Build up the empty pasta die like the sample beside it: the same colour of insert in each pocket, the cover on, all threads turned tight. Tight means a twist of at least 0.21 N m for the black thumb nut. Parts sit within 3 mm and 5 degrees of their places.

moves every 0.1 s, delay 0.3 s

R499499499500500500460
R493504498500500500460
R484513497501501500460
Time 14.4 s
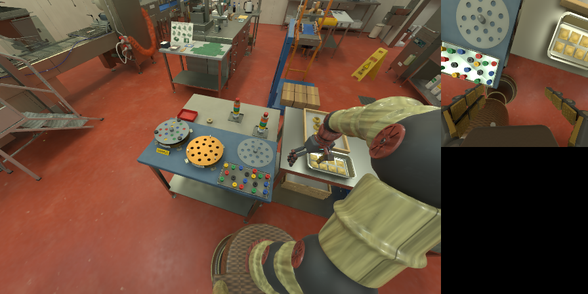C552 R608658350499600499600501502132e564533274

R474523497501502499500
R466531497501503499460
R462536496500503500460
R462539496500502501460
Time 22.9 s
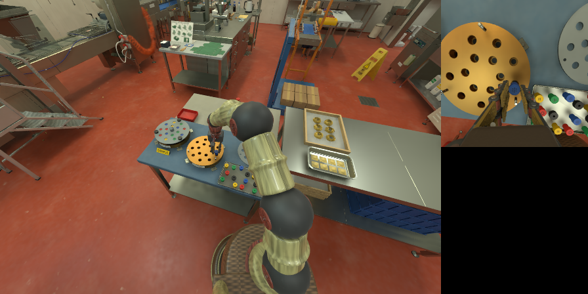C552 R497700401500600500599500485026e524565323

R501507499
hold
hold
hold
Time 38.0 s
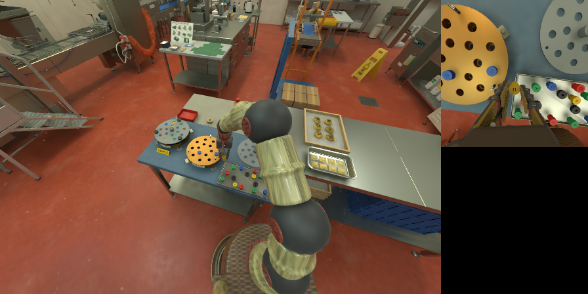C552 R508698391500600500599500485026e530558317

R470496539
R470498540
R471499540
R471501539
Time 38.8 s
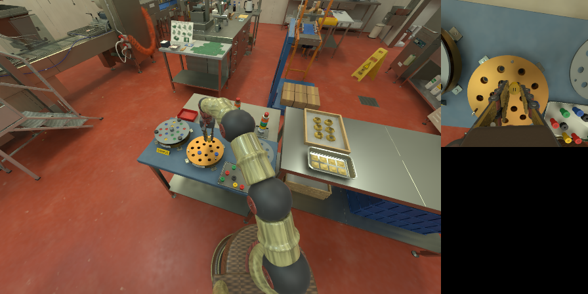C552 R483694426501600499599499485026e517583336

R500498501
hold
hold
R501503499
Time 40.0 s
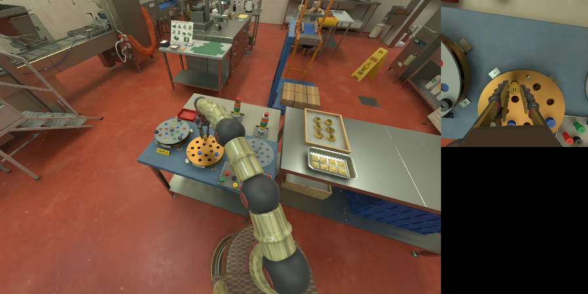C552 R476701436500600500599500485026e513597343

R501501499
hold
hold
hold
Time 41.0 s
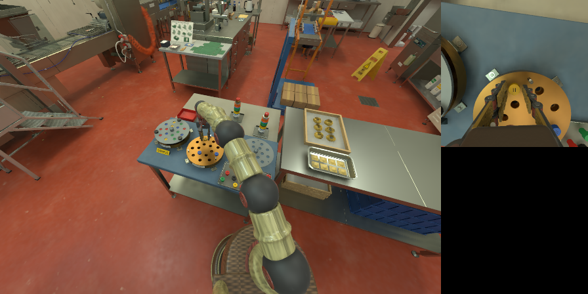C552 R476706436500600500599500485036e513599343

R535487469
R538493467
R538498466499500500500
R538499466
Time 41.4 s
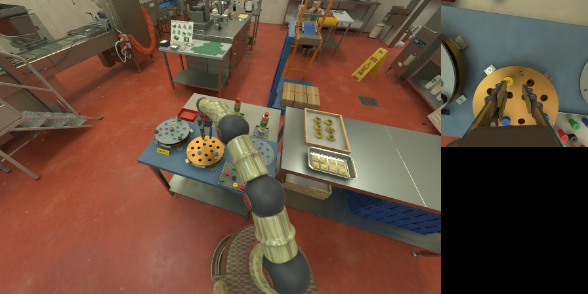C552 R482698430500600501599500485036e517587338

R538499465
R539498465
R538497465
R539498465
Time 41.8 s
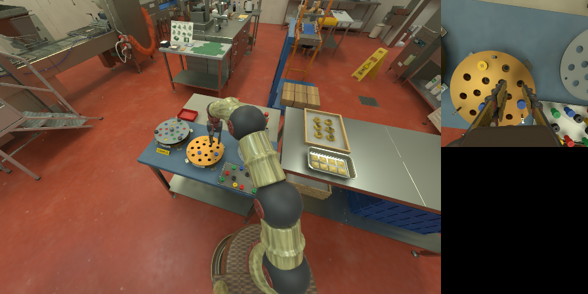C552 R497697417500600501599501485036e525572330

R539499465
R538500465
R538502465
R538504466
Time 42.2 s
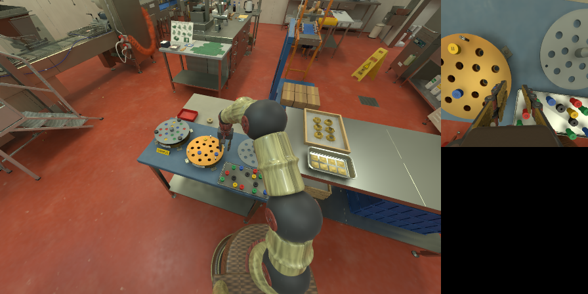C552 R514697402500600501599501485036e533562321

R537508468
R533511470
R523514479
R512514489
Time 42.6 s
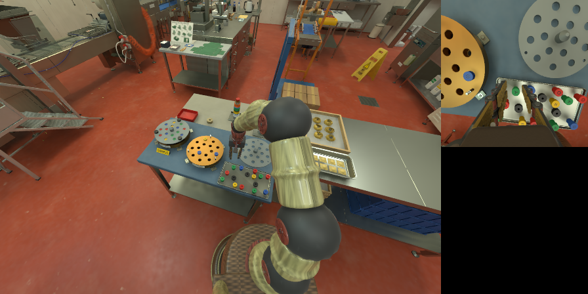C552 R530698387499600501599501485036e541555313

R505508496
hold
hold
R501498498
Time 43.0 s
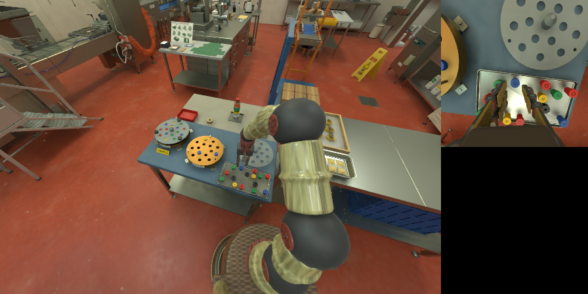C552 R539704378499600500599501485036e545555312

R501500498
R501506499
R501513500
R501515500
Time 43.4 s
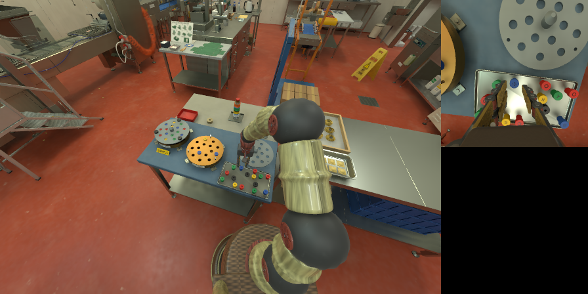C552 R540705378500600500599500485036e545555311

R501513500
R501510499
R501509498
hold
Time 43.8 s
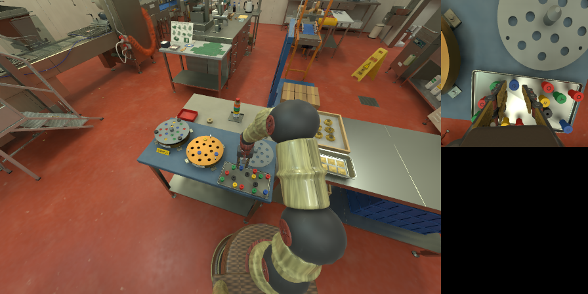C552 R540710378500600500599500485036e545558315

R500501499
hold
R501499499500500500481
hold
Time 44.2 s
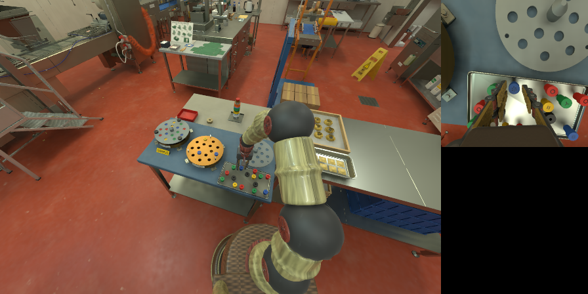C552 R540714378500600500599500485036e545560317

hold
hold
hold
hold
hold
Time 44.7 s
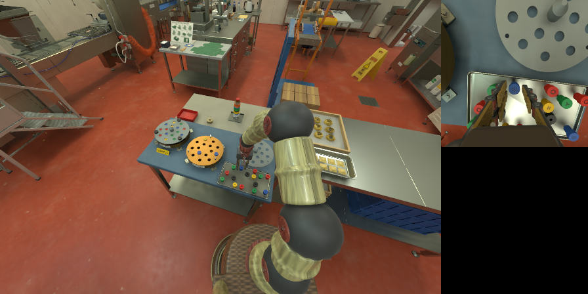C552 R540715378500600500599500485036e544560317

hold
hold
hold
hold
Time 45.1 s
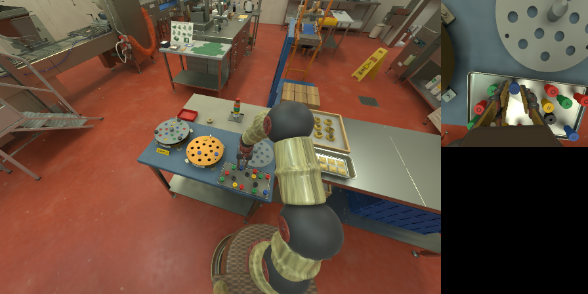C552 R540715378500600500599500485026e544560317

hold
R499486500
R496473502
R488463509
R479461516
R469466524
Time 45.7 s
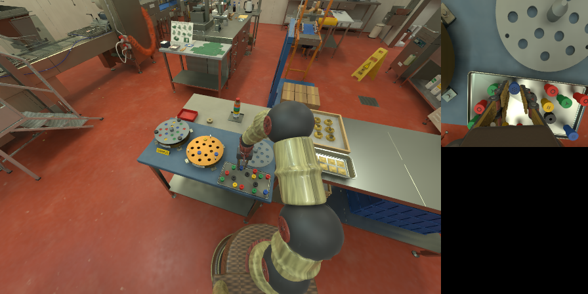C552 R539713378500600500599500485026e544559316

R463476529
R460485531
R460490531
R460494531
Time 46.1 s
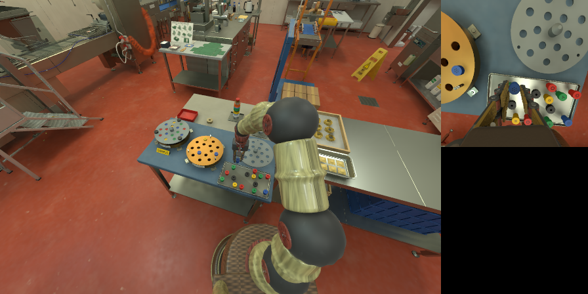C552 R530698385500600500599500485026e541554313

R459496531
R459498531
R459499531
R460500530
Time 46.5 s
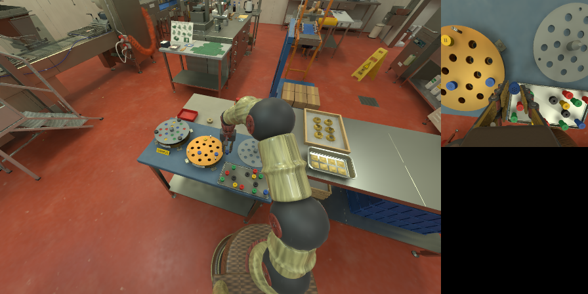C552 R513694399501600499599499485026e533560319

R462501529
R472502522
R482503513
R493501505
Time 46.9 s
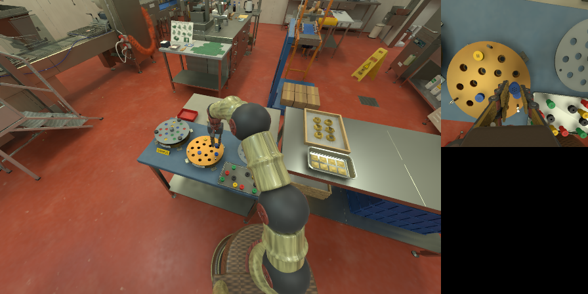C552 R495694413501600499599499485026e523570328

R499498501
hold
R501498499
hold
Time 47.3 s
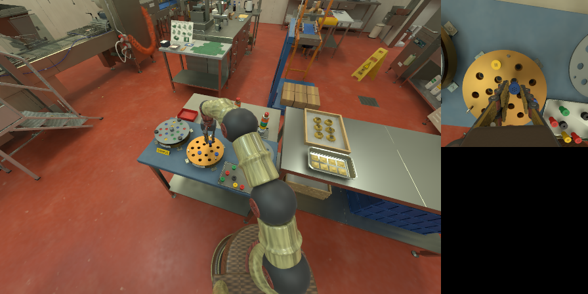C552 R486696420501600500599499485026e519577332

hold
hold
hold
hold
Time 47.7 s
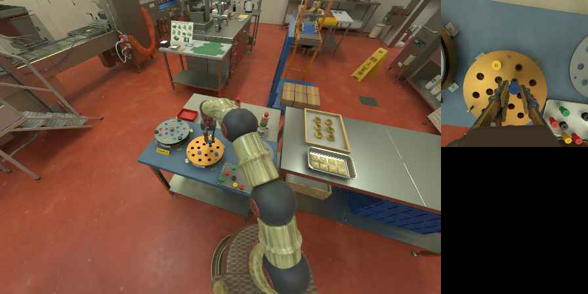C552 R486695420500600500599500485026e519577332

R502507499
R502515500
R502518499
R501514499
R501512498
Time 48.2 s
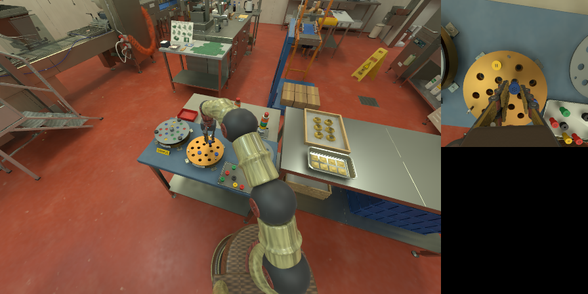C552 R486696420500600500599500485026e519578333

R501511498501500500510
R501507499
R501501499
hold
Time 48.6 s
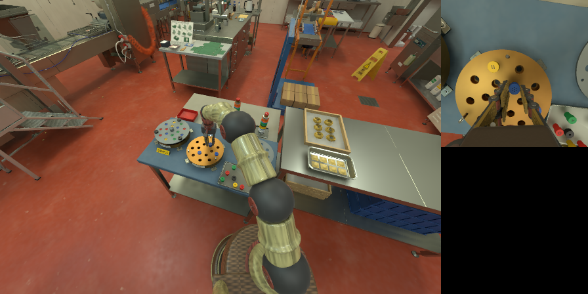C552 R486704420500600500599500485026e518582335

hold
hold
R501498499
hold
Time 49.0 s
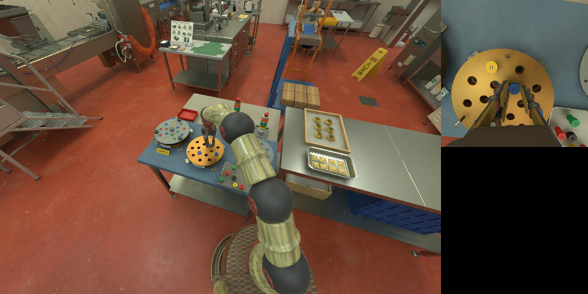C552 R486706420500600500599500485030e518583335

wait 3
R501497499
hold
hold
R502498498
hold
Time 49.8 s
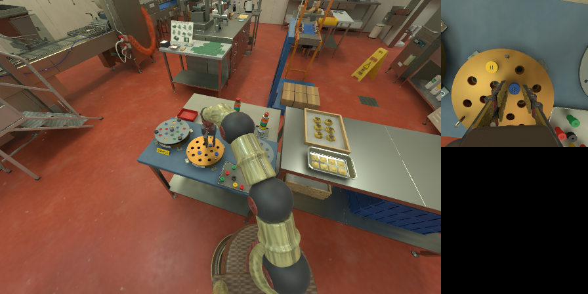C552 R486706420500600500599500485036e518583335

R501496499
R501485498
R504475495
R516474484
R529481471
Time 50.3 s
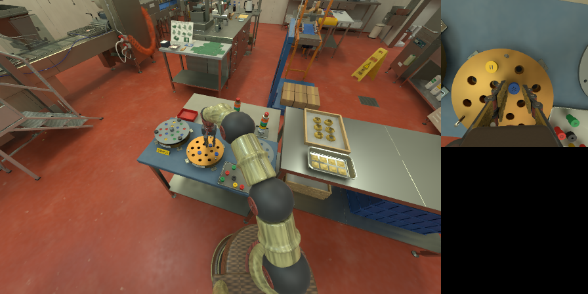C552 R486706420500600500599500485036e518582335

R537489463
R539495461
R539499461499500500500
R538500462
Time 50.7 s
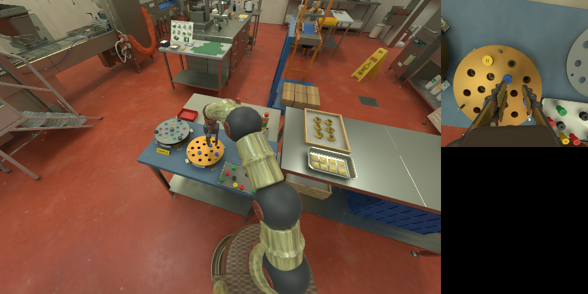C552 R493697414500600501599500485036e522572328

R538501462
R538502461
R537507462
R534512466
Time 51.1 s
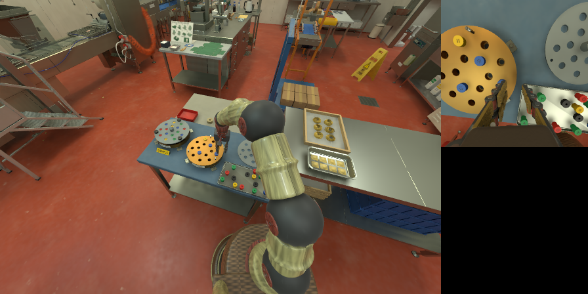C552 R508697397500600501599501485036e531560319

R523516477
R512516488
R505510496
hold
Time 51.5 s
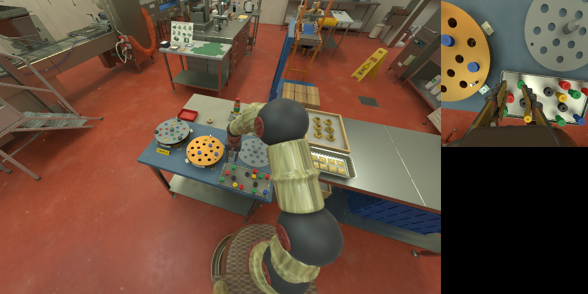C552 R523700382499600501599501485036e538555311

hold
hold
R501506499
R502514500
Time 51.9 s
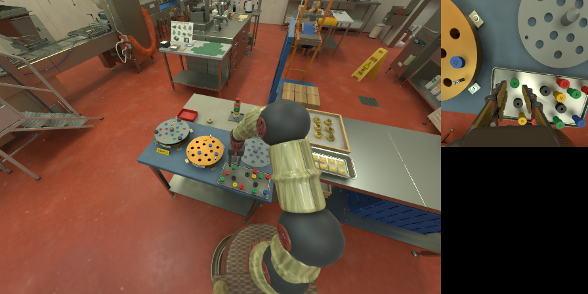C552 R527705379500600500599500485036e539556312

R502516501
R501513501
R501511499
R501508498
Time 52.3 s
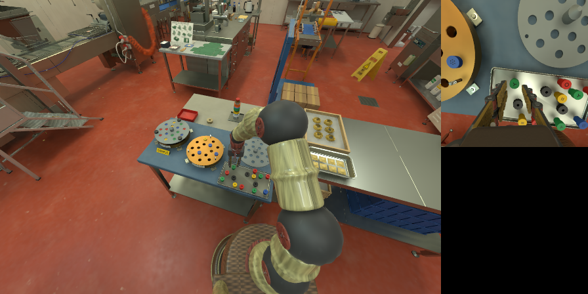C552 R527708379500600500599500485036e538558314

R501504498
hold
hold
R501499499500500500481
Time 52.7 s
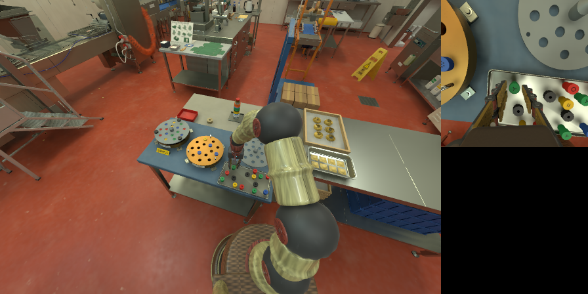C552 R527714379500600500599500485036e538561317

hold
hold
hold
hold
hold
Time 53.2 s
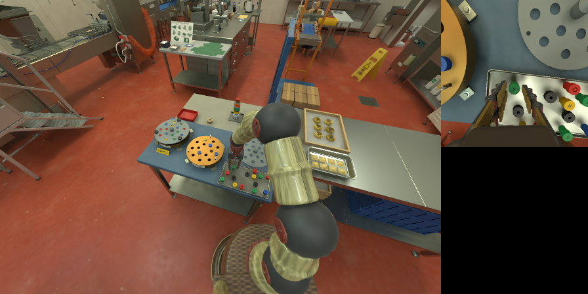C552 R527715379500600500599500485035e538561317

hold
hold
hold
hold
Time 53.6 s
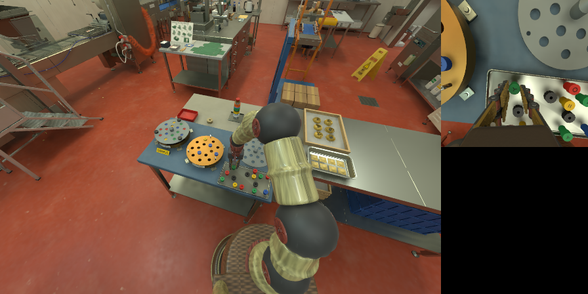C552 R527715379500600500599500485026e538561317

R500487500
R498475503
R493465510
R487462518500499500500
R481466528
